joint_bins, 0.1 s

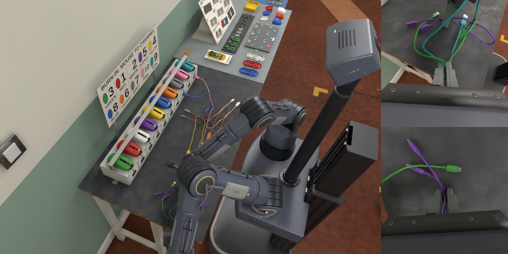R joints -67 71 -23 83 11 34 45, 386 219 20, 17 11 -98, 3 -99 -11, 10. L joints 17 42 -55 109 58 78 -170, 325 367 49, 28 -68 -68, -92 -38 0, 3. Torso joints 499. Base. Camera 154 716 1187, 23 -57 -79, -92 -40 2

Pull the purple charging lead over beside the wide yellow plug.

128 128 128 128 128 128 128 1 128 128 128 128 128 128 128 0 128 128 128 128
